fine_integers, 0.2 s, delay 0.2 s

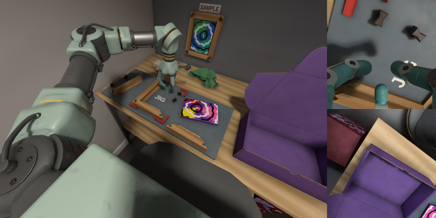R 319 -403 293, 0 0 -100, 0 100 0, 142, tips 0 -82 147, 71 41 147, -71 41 147. L 553 257 77, 0 -1 -100, -65 -76 1, 28, tips 0 22 146, 20 -11 146, -19 -11 146. Base. Head 29 50. Camera 92 36 491, 56 31 -77, 48 -88 0
31885,-40279,29281,-29,-31406,-13,14210,0,-8182,14668,7071,4081,14673,-7070,4080,14674,55310,25699,7713,29432,-10826,2,2844,0,2183,14586,1952,-1135,14574,-1920,-1124,14566,0,0,0,4984,8777

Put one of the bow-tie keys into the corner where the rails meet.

31850,-40370,29251,-28,-31413,-33,14210,0,-8180,14669,7068,4079,14675,-7068,4079,14675,57557,19936,6442,27520,-15189,-15,2128,0,1755,14527,1409,-870,14443,-1427,-859,14485,-23,-6,-1,4972,8770
